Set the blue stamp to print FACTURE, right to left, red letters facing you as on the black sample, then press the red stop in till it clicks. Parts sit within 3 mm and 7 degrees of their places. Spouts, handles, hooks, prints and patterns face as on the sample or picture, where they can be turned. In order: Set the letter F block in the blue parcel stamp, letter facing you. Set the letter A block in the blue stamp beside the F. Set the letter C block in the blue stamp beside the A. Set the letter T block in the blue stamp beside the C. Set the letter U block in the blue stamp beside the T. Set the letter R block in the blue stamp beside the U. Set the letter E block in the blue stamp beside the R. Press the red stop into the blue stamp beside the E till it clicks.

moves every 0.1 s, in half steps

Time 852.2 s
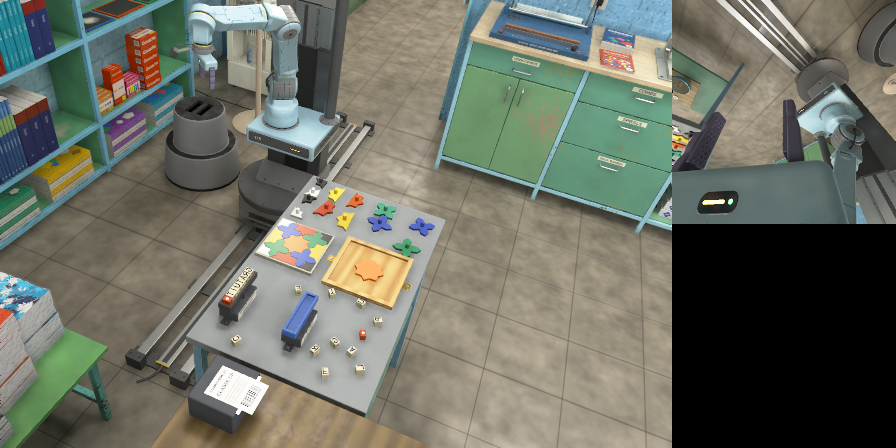C541 R413733690496600500447498585072e478697739

hold
E493510
E475534
E450568
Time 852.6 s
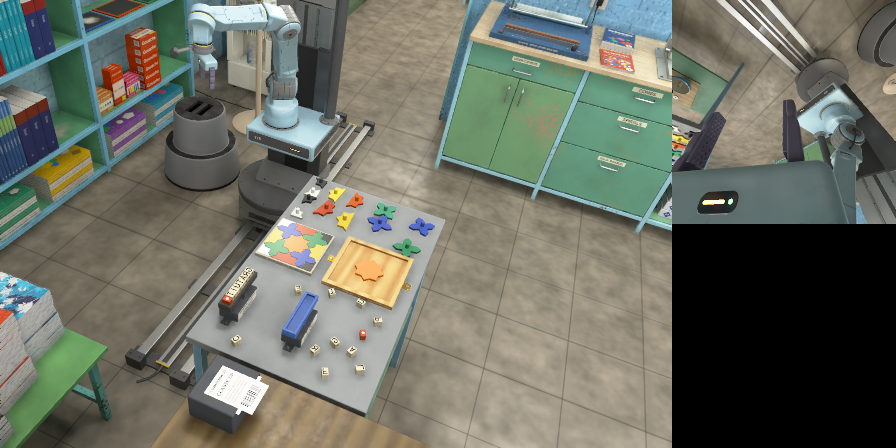C541 R413733690496600500447498585072e478697739

E427598
E413617
E412619
E425602
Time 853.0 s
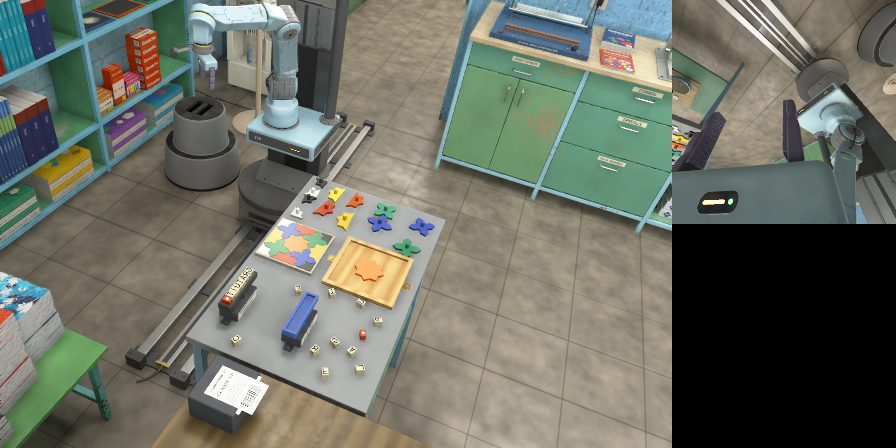C541 R413733690496600500447498585072e478697739

E448570
hold
hold
hold
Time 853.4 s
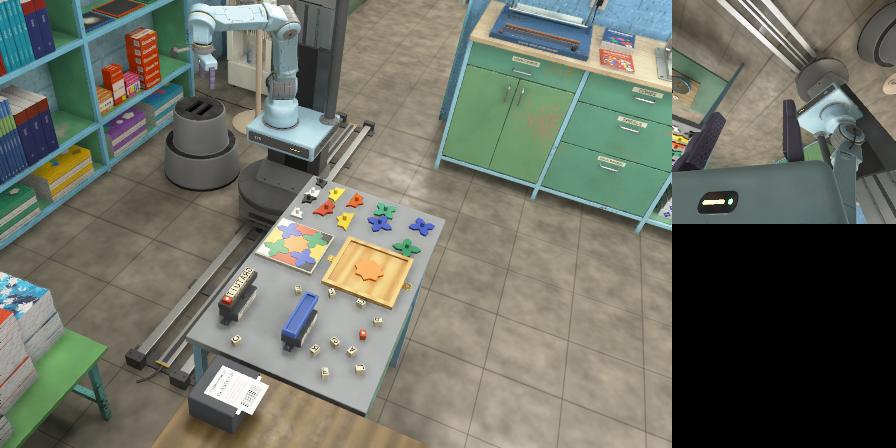C541 R413733690496600500447498585072e478697739

hold
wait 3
B501500501
B504500504
B509500507
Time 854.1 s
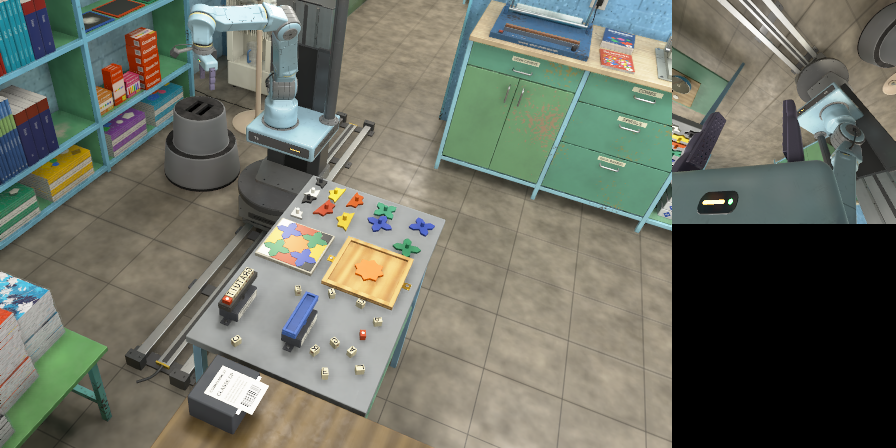C541 R413733688496600500447498585072e478697738

B514500511
B519500515
B523499518
B527499521
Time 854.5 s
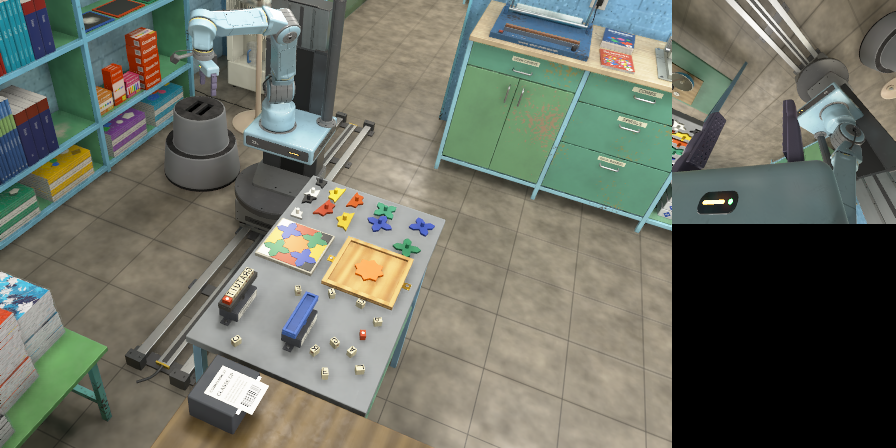C541 R415733677496600500443498582072e478697731

B532499525
B536497528
B540496531
B544496534
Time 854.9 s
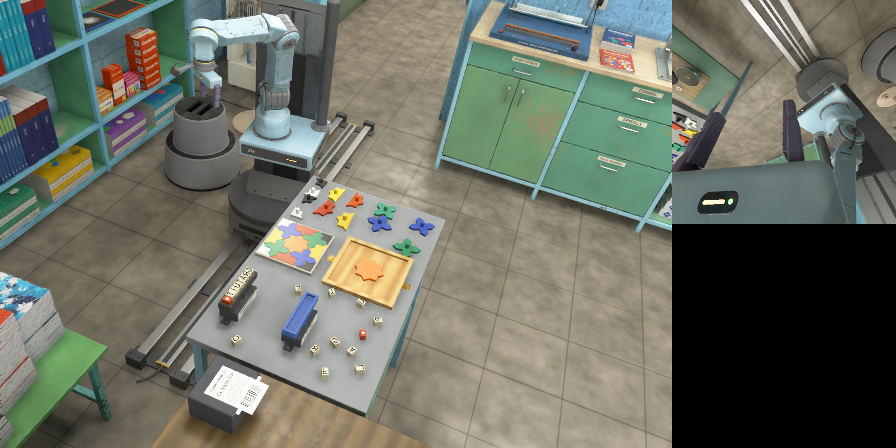C541 R420733656496600499435498576072e478697716

B548494536
B551491538
B555489541
B558487543
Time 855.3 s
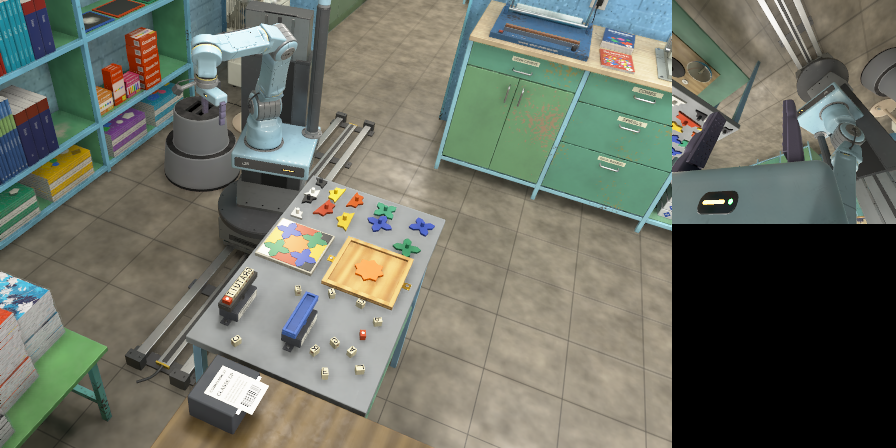C541 R427733629496600499427498568072e477697696

B561485545
B563482547
B564478548
B565475549
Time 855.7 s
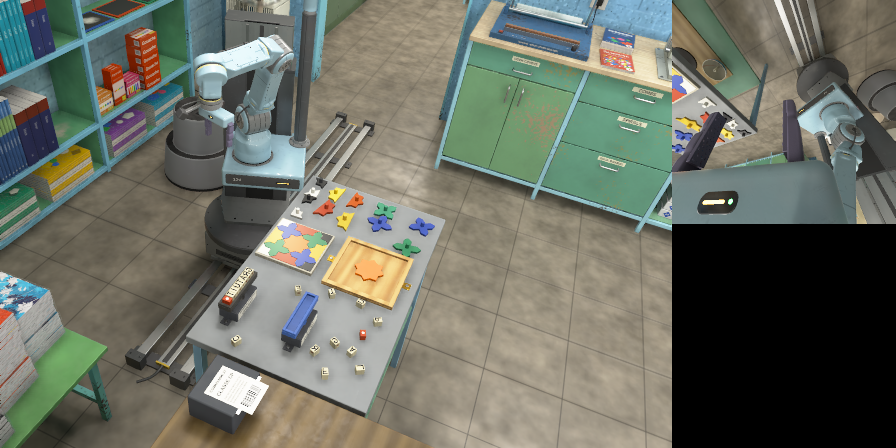C541 R435733598497600499418498557072e475697672

B566472550
B565470550
B564468550
B564464551
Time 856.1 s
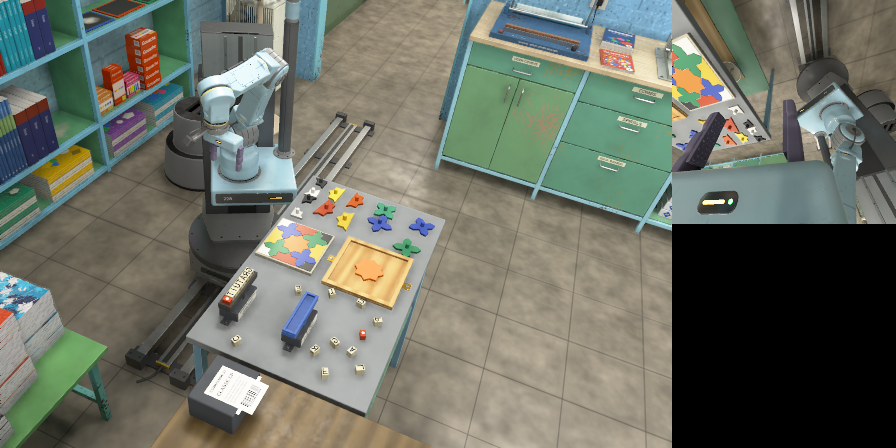C541 R442733571497600498411498545072e473697647

B563461551
B560460550
B556459549
B553457548
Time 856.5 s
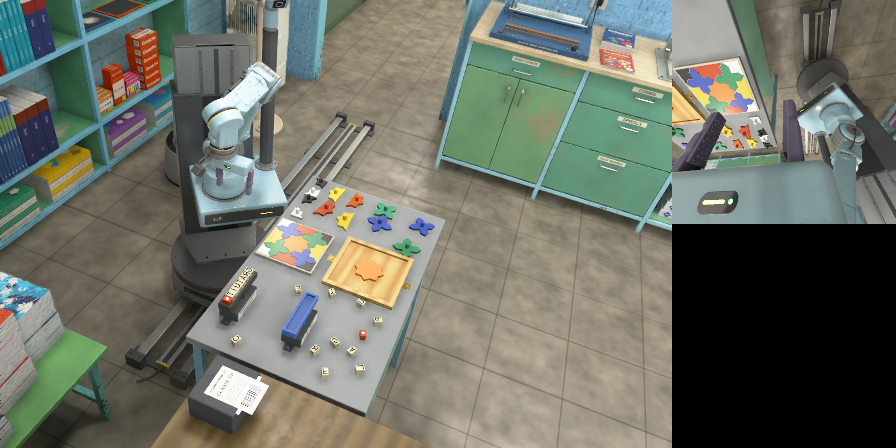C541 R452733539497600498404498529072e469697622

B550457547
B547457546
B544457544
B540458542
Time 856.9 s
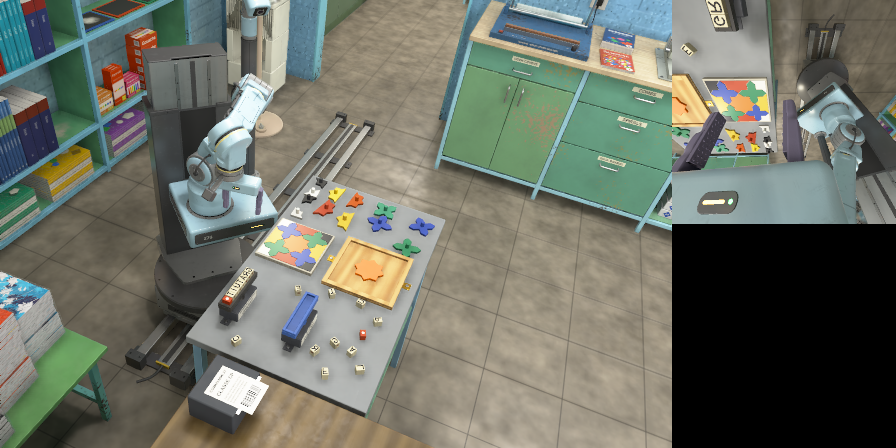C541 R460733518498600497401498515072e465697602

B536459540
B532461538
B528463535
B525466532
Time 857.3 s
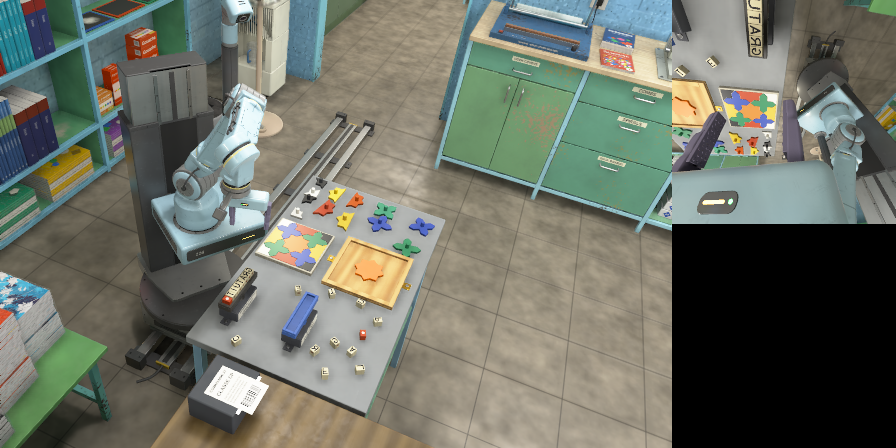C541 R465733504498600497400498504072e462697587

B522469528
B518472526
B515475524
B513479520
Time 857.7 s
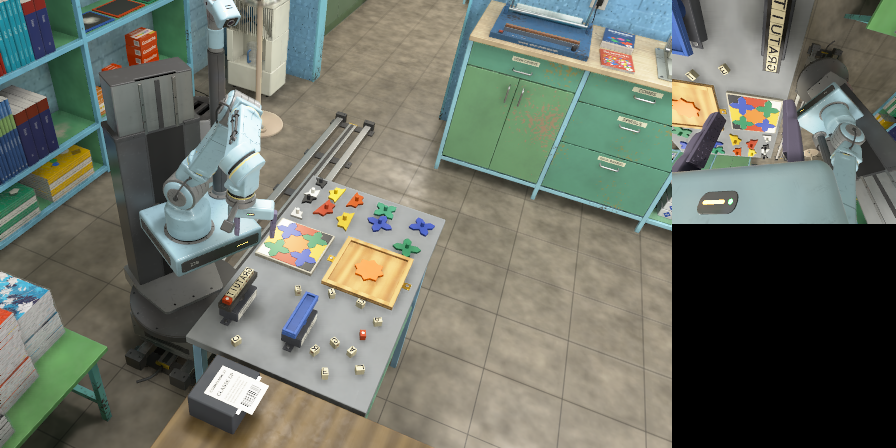C541 R469733495498600497400498496072e459697577

B511482516
B507486512
B505490509
B503494505
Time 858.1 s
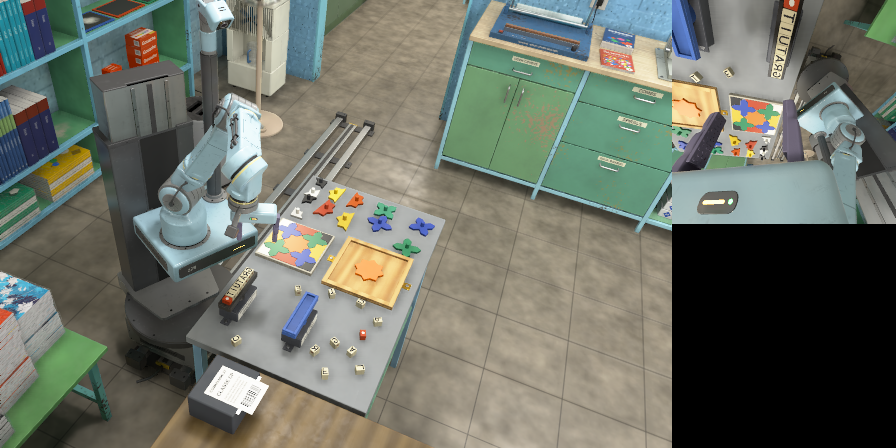C541 R471733492498600497400498492072e458697572

hold
hold
hold
hold
R500498500
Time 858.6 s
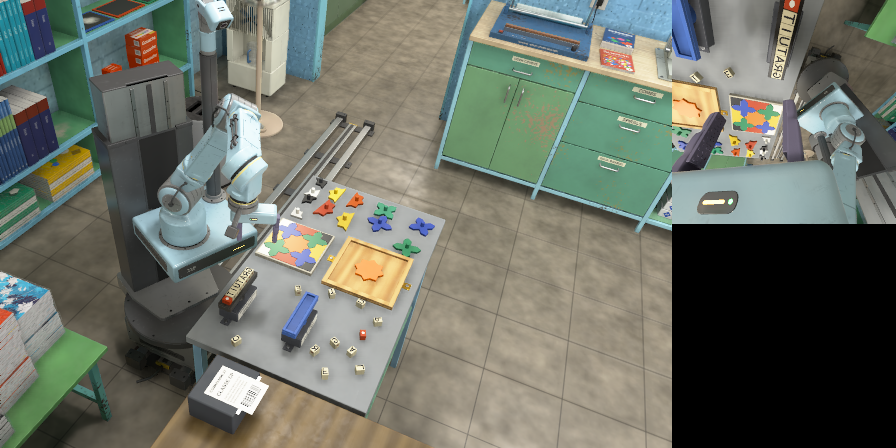C541 R471733492498600497400498492072e458697572

R500492500e500492500
R500478500e500478500
R500464500e500464500
R500454500e499458499
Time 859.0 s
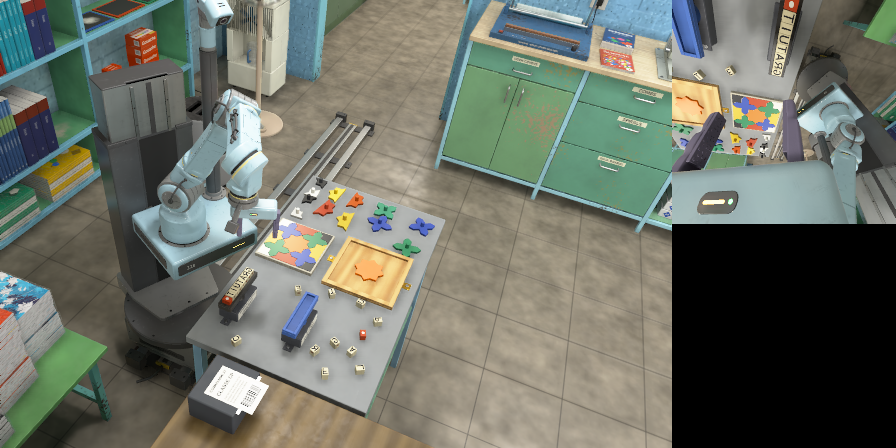C541 R471728492498600497400498492072e457693572

R500448500e497458497
R500454500e499460499
R500460500e500460500
R500462500e501460501
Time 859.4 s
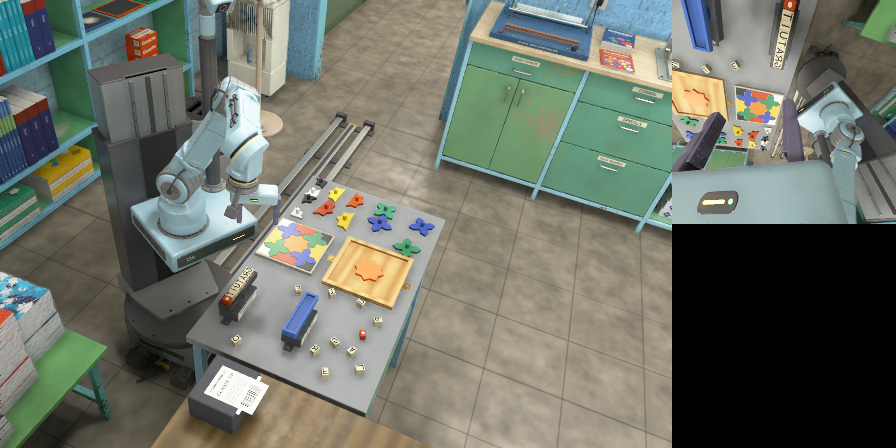C541 R471718492498600497400498492072e457684572

R500458500e500460500
R499460499e500460500
R499462499e500460500
R500462500e500460500
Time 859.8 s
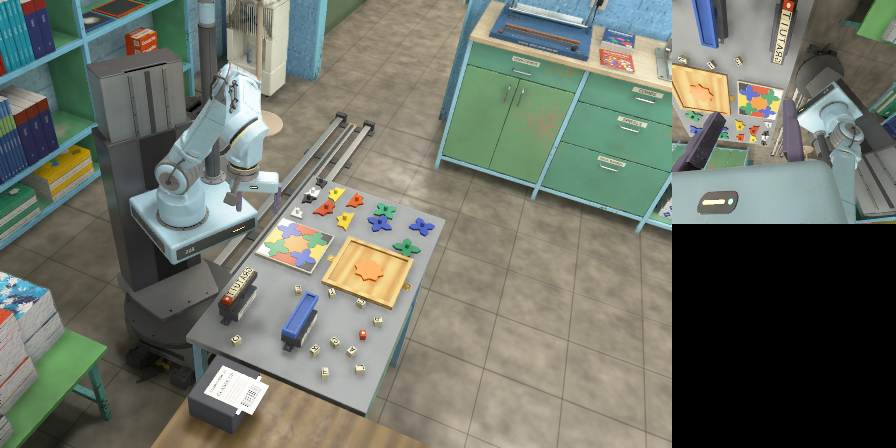C541 R471709491498600497400498492072e457675572

R501460501e500460500
R500466500e501462501
R500476500e503464503
Re503480503
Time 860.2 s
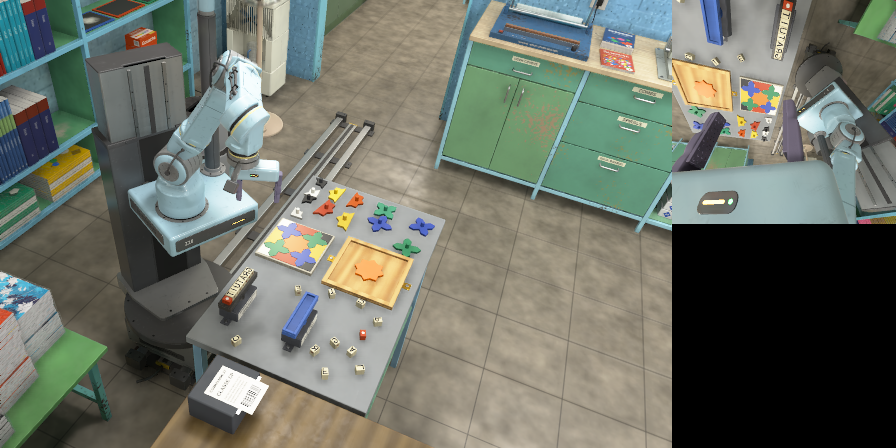C541 R471701492498600497400498492072e457666572

hold
hold
hold
hold
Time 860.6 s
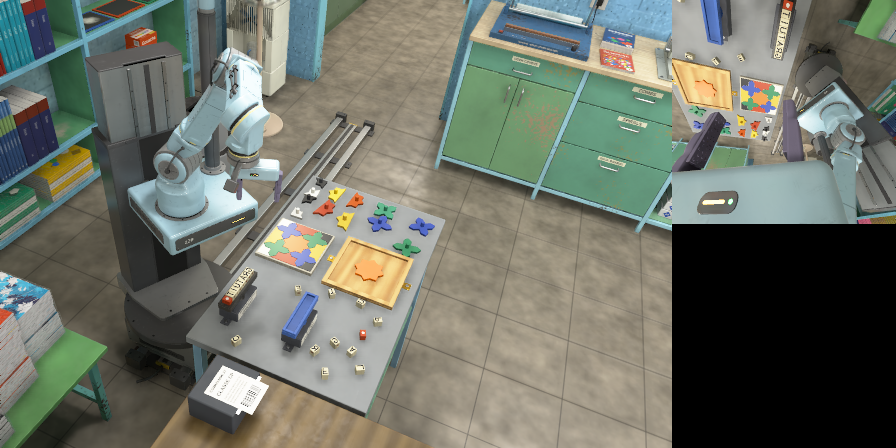C541 R471701492498600497400498492072e458666572

R510508501500498500460
R524520503499494499500
R546538507497480497500
R561552508493462496500
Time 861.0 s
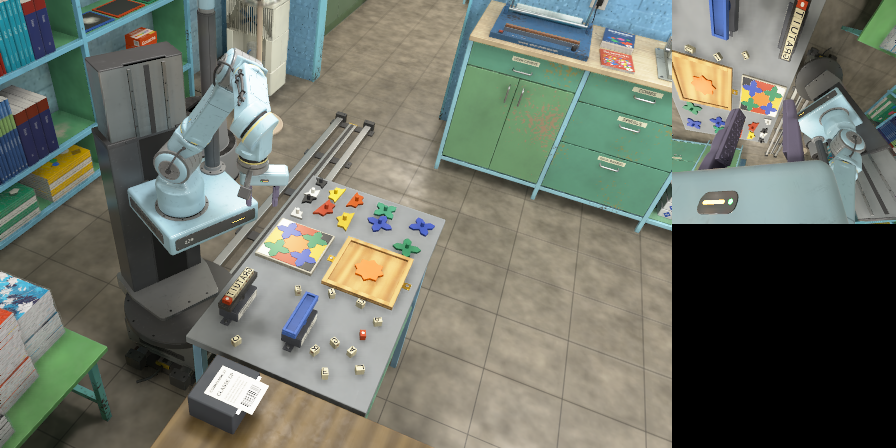C541 R478708493500600495402499481039e460667574

R572562508489442495500
R575564507486426492500
R575562507481418494500
R575558507479420496500
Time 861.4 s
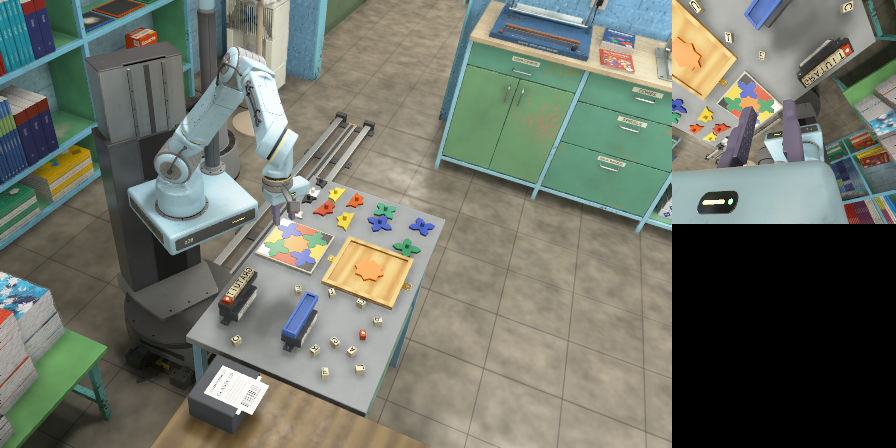C541 R495722494510598485427497432032e462667578

R578560510476420497500
R577560509473422499500
R578562510473426502500
R584568513475430504500
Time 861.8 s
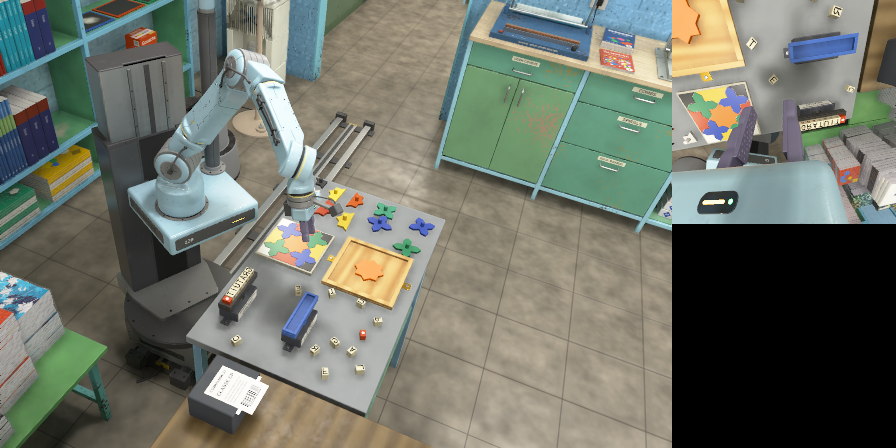C541 R512736496521595475476480405032e464668579

R584570513476442505500
R585572514479452505500
R581570513487470502500
R564558511494486500500
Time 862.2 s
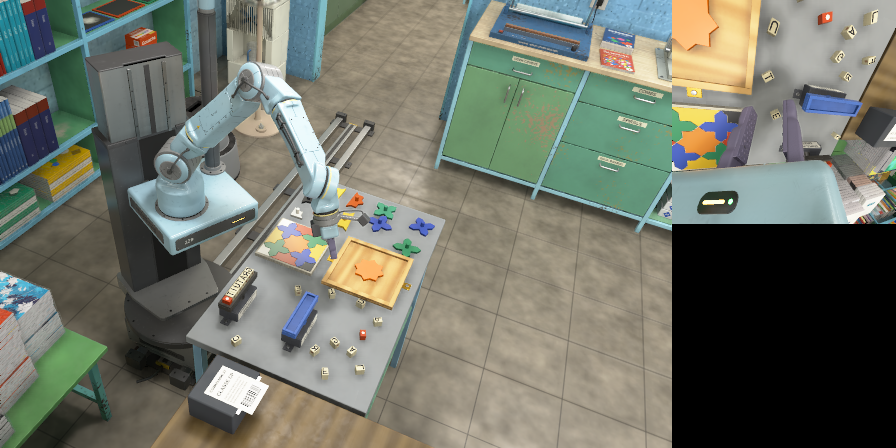C541 R530751499527592470506467406032e472674578

R538536506
R517514502
R503504500
hold
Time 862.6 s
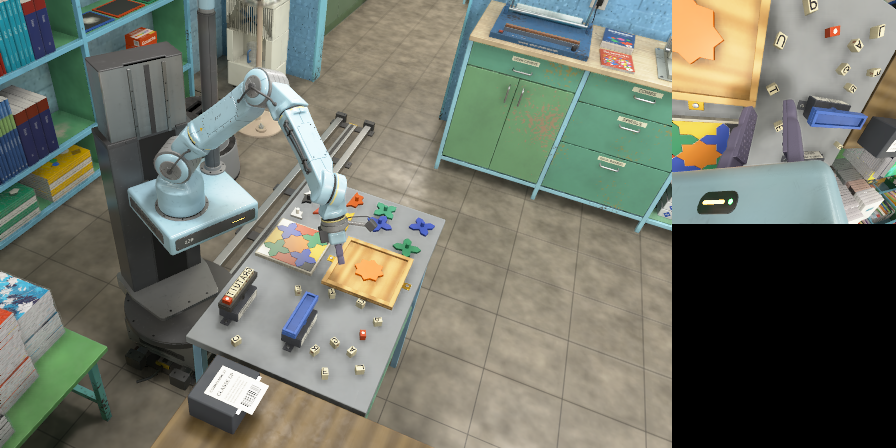C541 R534754500527591470506467406032e476678577

R500500500
hold
R500500497
R497500486500498500500
R493502469499494501500
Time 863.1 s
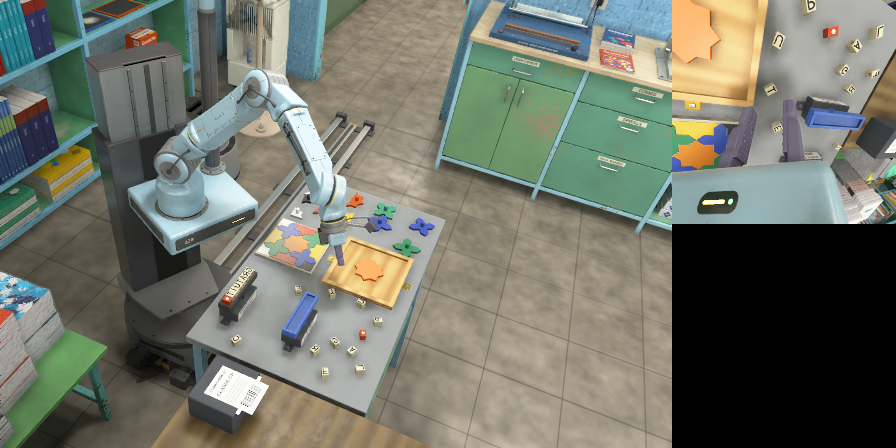C541 R534754498527591470508467406032e476678576

R488504442495478506500
R486506421491456513500
R486508413485434519500
R489508418482418522500
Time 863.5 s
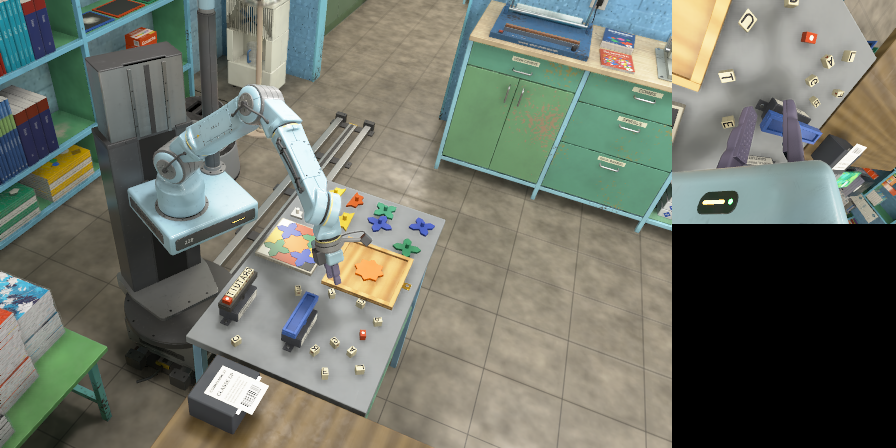C541 R531756481528592472546462420032e475681562

R489506427479408522500
R489508435478406521500
R493510444475406521500
R491512448475406521500
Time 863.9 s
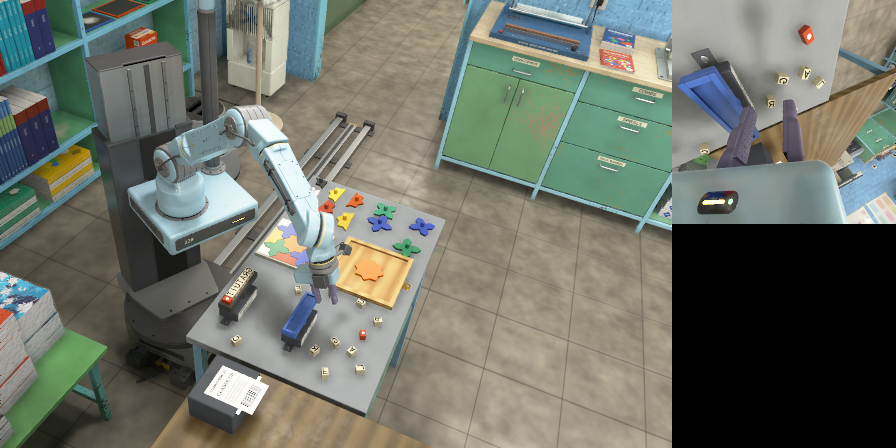C541 R529758467531592477591464478032e468687544

R491512451477406519500
R490512452476406516500
R490514455475408515500
R489514457475410515500
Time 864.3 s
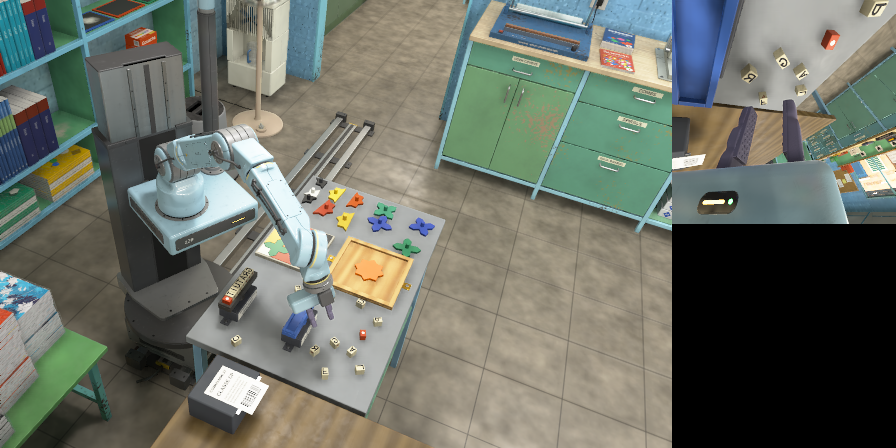C541 R527760458533593482588477541032e463694530

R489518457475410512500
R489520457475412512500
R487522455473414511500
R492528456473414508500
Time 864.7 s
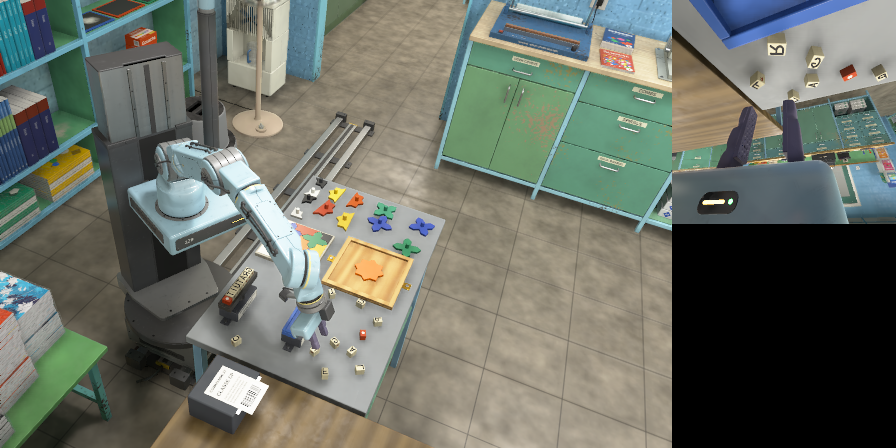C541 R524765447535593487536500593032e458704519

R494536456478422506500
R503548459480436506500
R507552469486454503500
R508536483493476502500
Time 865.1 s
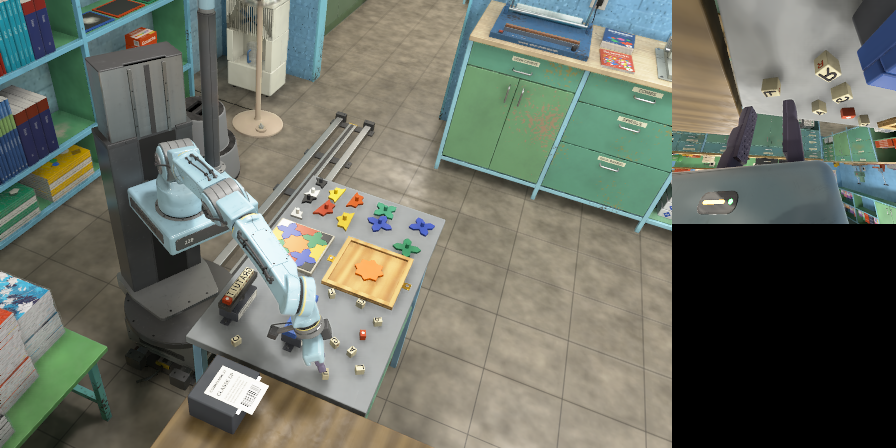C541 R524775439536593490493513599032e459722511

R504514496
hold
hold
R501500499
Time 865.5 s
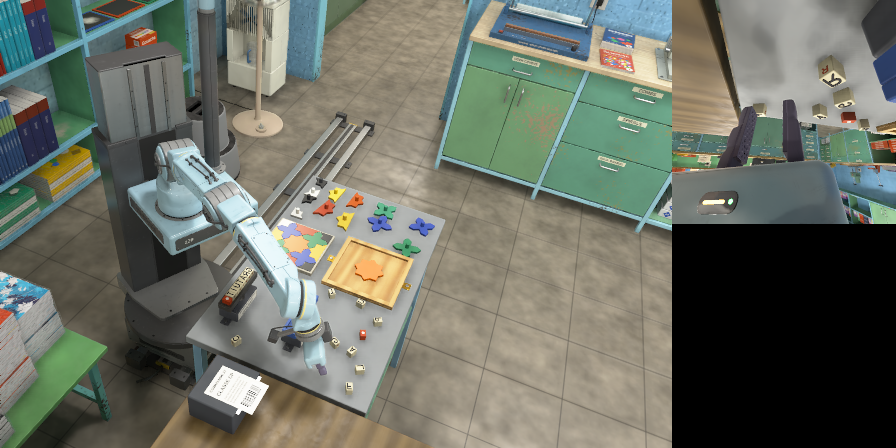C541 R525776439536593490493513599032e460724511

hold
hold
hold
R511498500494494500500
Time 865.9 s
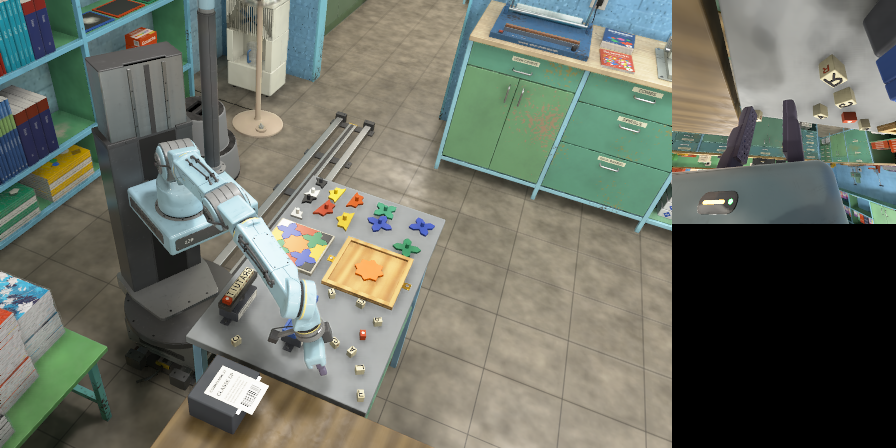C541 R525776439536593490492514599032e460725511

R521496498484484502500
R525496496469466507500
R522498494455450510500
R521498492444438516500
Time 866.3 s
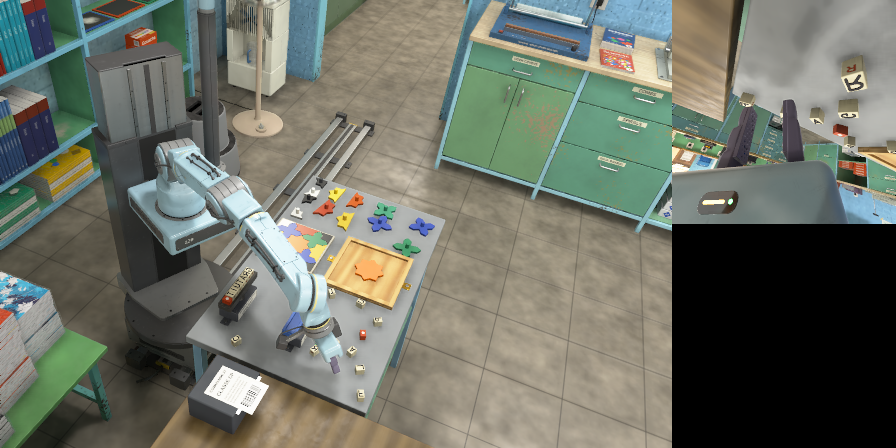C541 R530775438535590476463537585032e462721513

R521498489437434523500
R521498489437434529500
R519498488436434533500
R518496487436436539500
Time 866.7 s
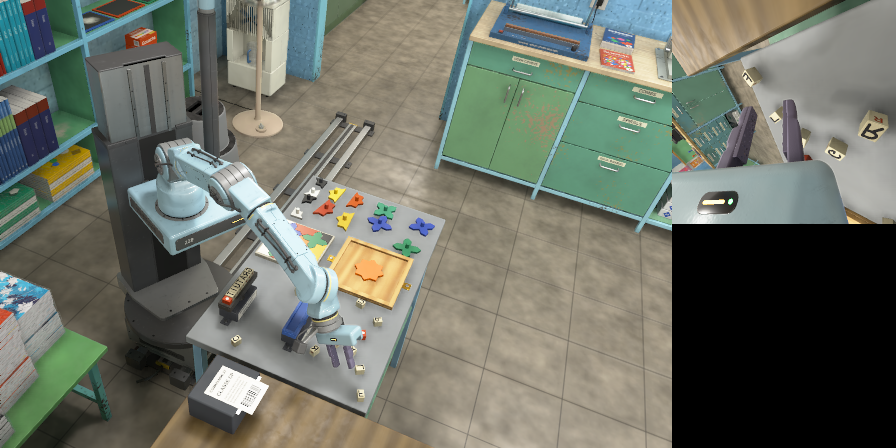C541 R535775435534580451421552531032e463714517

R521496487438440543500
R522498485438442549500
R522496482439448550500
R523500481446458546500
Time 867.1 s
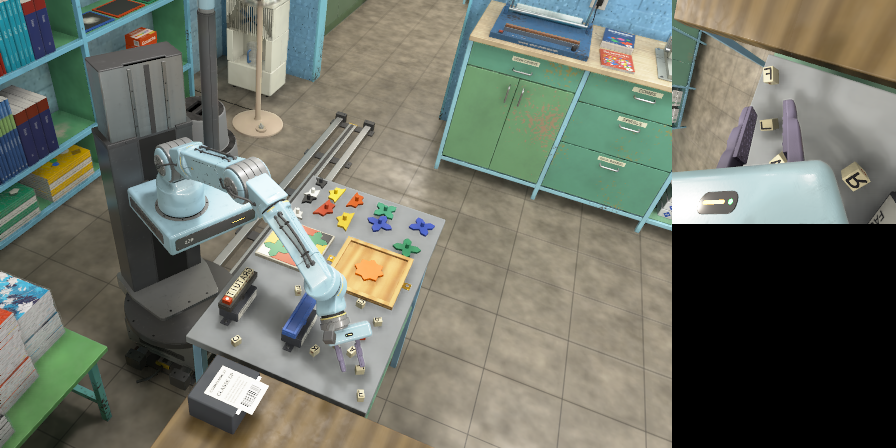C541 R539774432532565431405520475032e471713523

R525506477456466541500
R516508480474482525500
R507506487
hold
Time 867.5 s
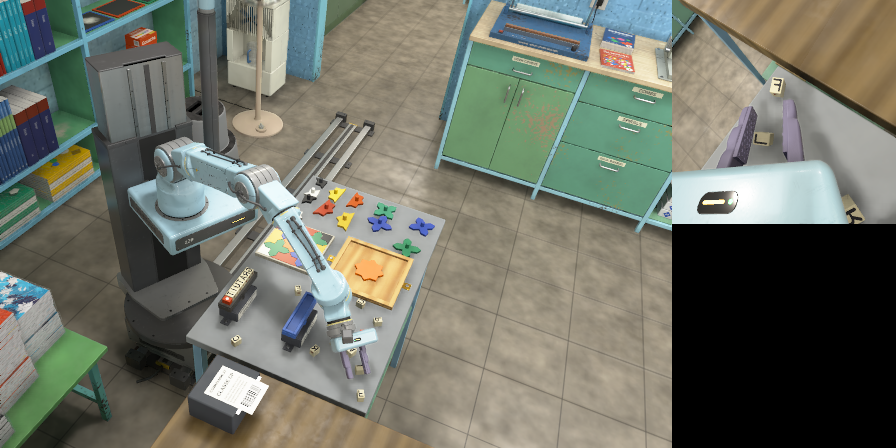C541 R542776428531558424407500463032e477719526

hold
R500500500500500500500
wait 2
R500504494501504499500
R502508489503506500500
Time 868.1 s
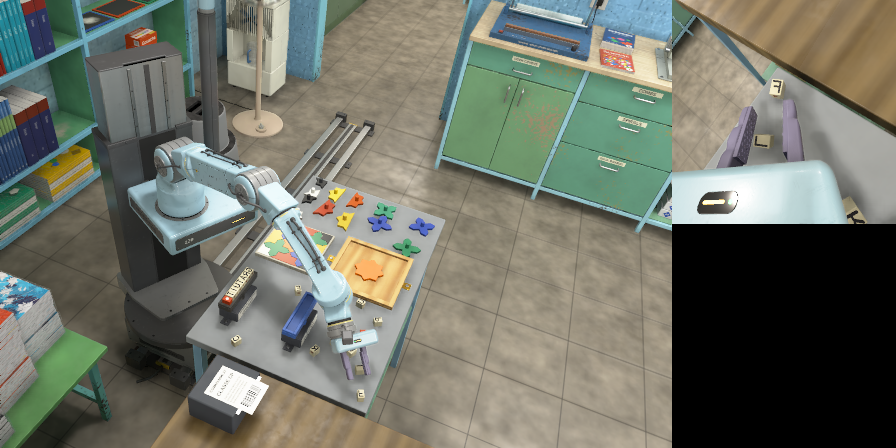C541 R543776428530558424407501464032e477720525

R504516484501508501500
R506518481501508501500
R508520480
R505518477500502500500
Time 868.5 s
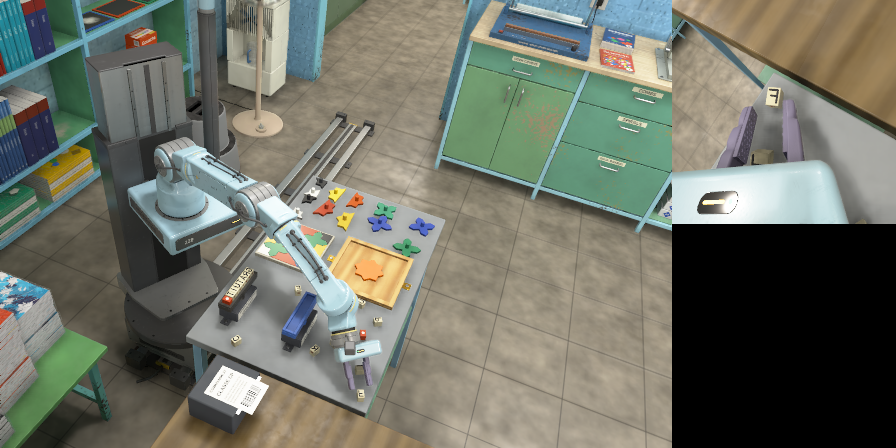C541 R544780423526559424405501468032e478730522

R505516480
R505514486
R503506491
hold
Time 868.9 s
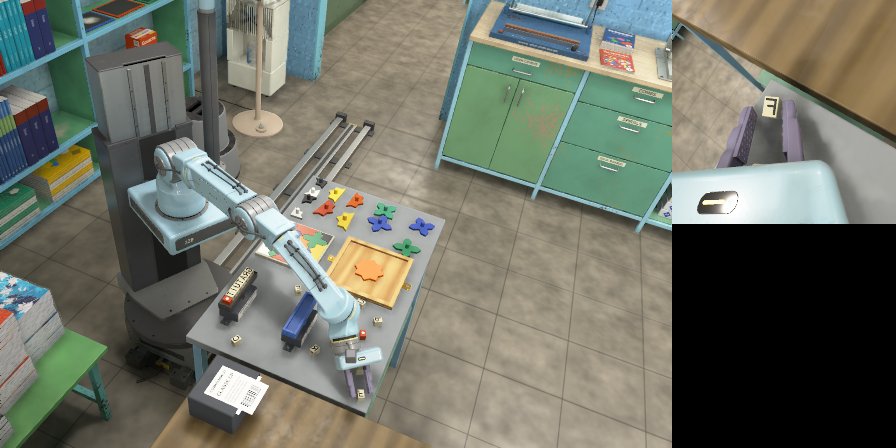C541 R545782421526559424405501469032e478739520

hold
hold
R500500500500500500477
hold
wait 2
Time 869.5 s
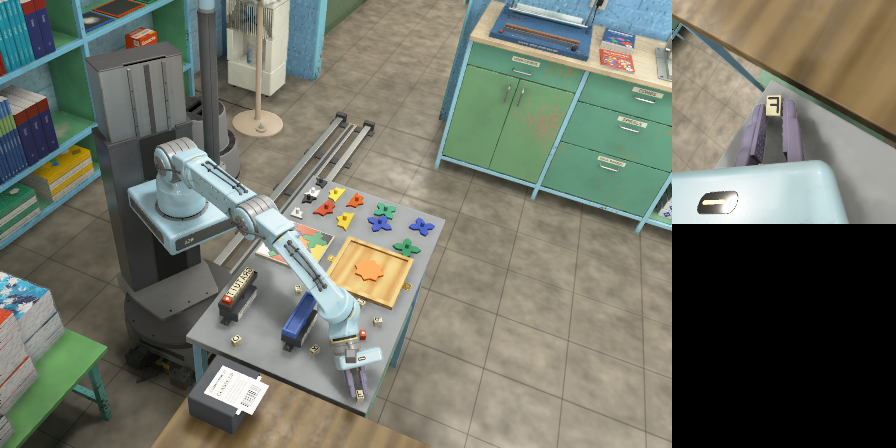C541 R545782421526559424405501469015e478739520

hold
hold
hold
hold
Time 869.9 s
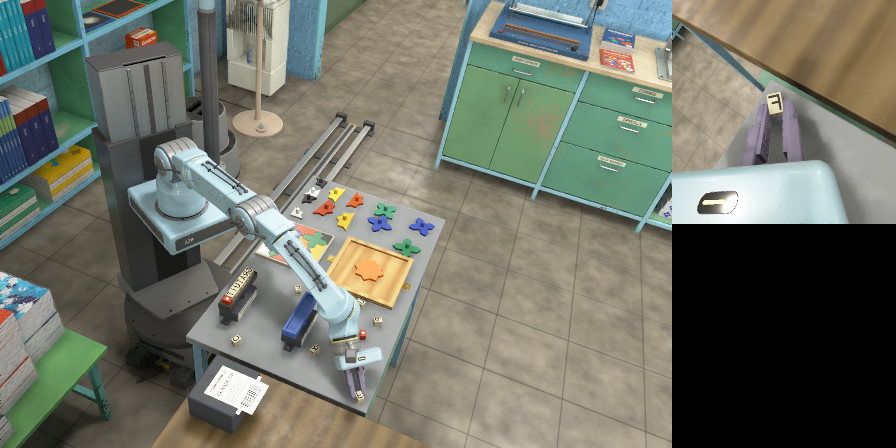C541 R545782421526559424405501469014e478739520

R500498500500500500492
R500490500
R499478513501504501500
R494468538503512500500
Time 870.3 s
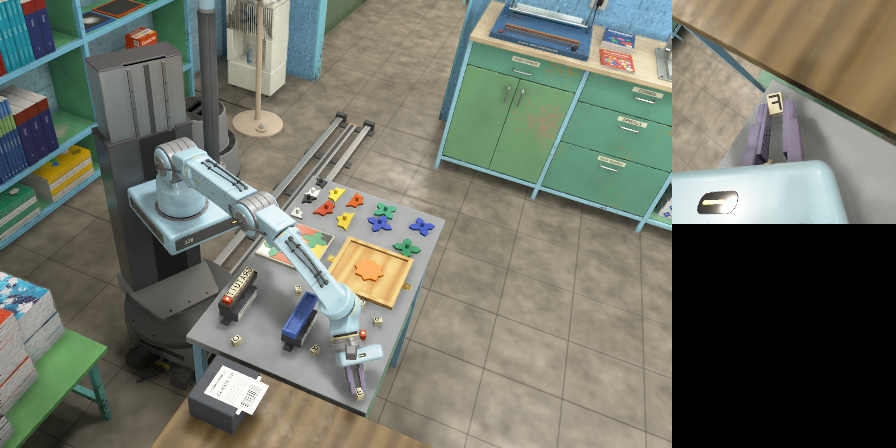C541 R544779423524560423404500471014e478737520

R491460557503518500500
R483468580504526501500
R478484600507536501500
R475490614504544501500
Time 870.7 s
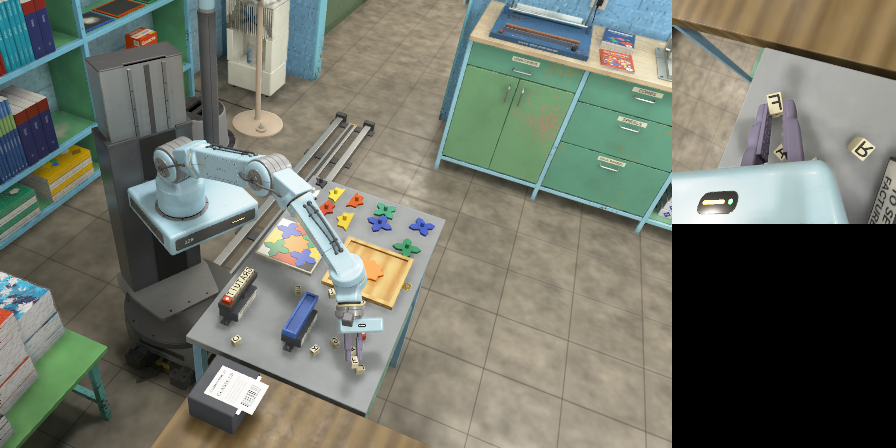C541 R541773442507563422400502493014e484716535

R474498621500546503500e541450593
R476508622497546503500
R477516624494546503500
R481528603494536503500
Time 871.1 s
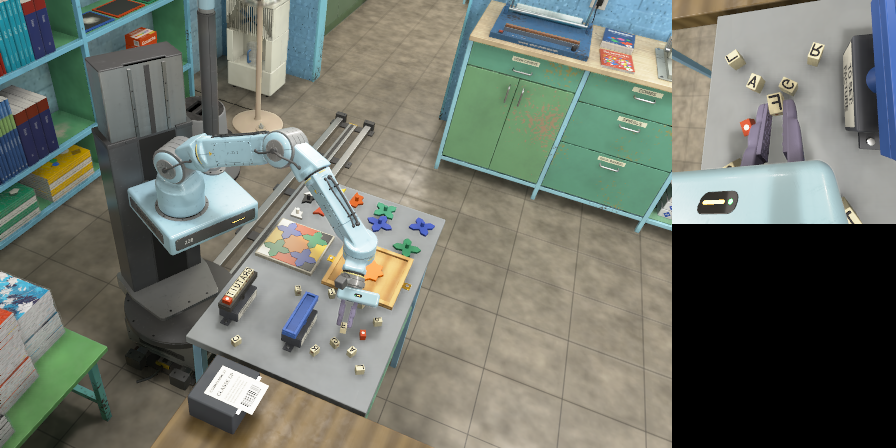C541 R535776468480561423403501525014e492707555

R487540573494524503500
R491538536497514503500
R499524513
R500510503
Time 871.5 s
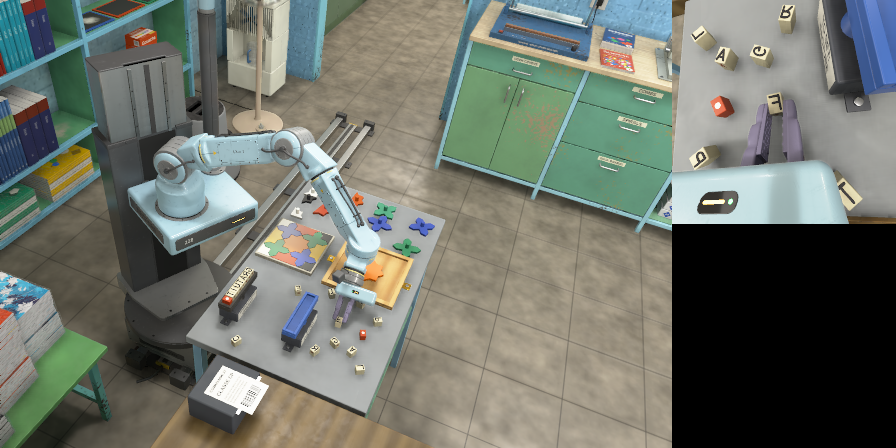C541 R534782475473559424406500534014e497710562

hold
hold
hold
R500502500
R500504500
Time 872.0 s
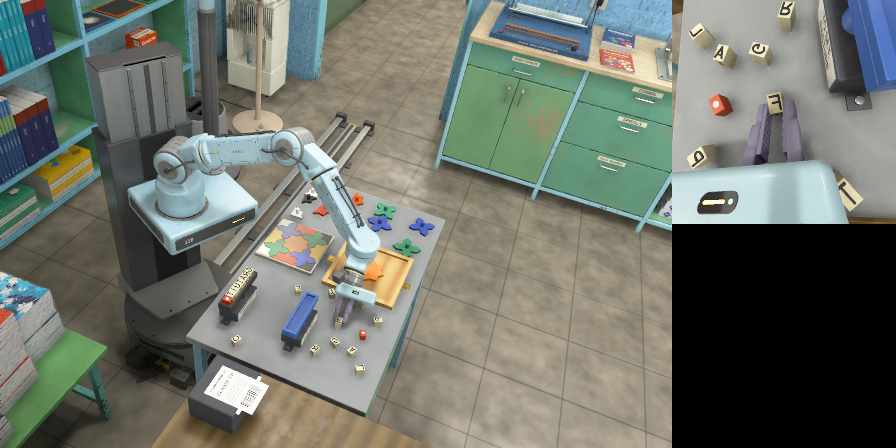C541 R534783475473559424406500534014e497710562

hold
hold
R500502500500500500517
hold
hold
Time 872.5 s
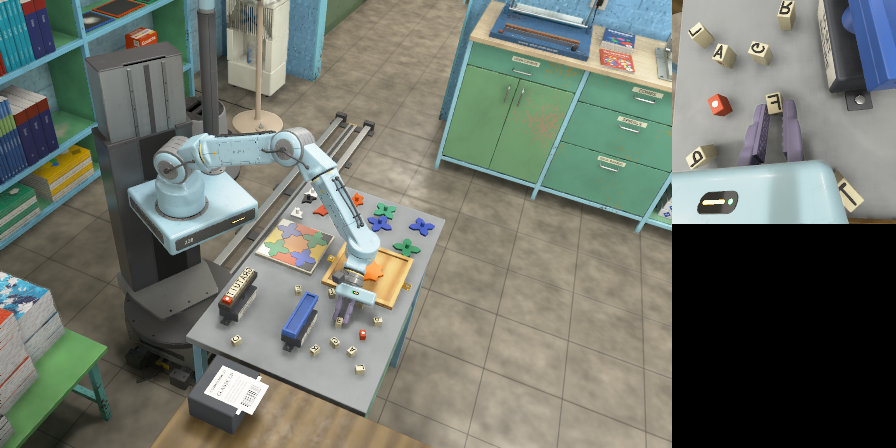C541 R534783475473559424406500534021e497711562

hold
hold
hold
R499496499
R496490502
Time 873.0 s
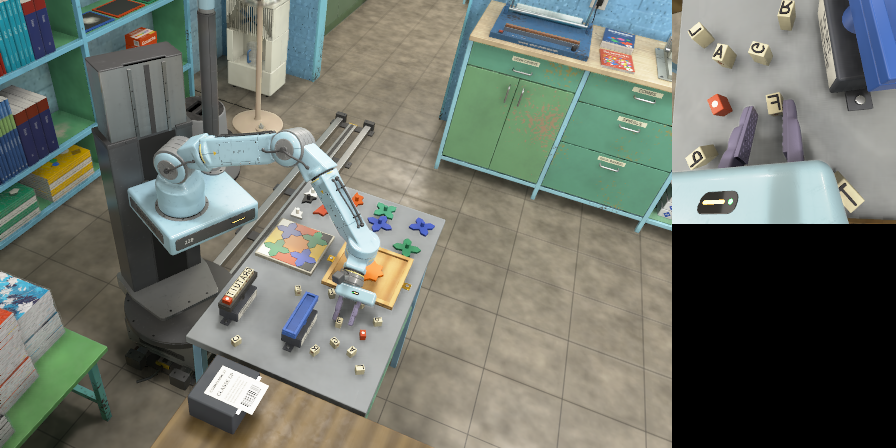C541 R534783475473559424406500534031e497711562

R490478505501504493500
R486464506506510481500
R486462506513520466500
R492474506520532450500
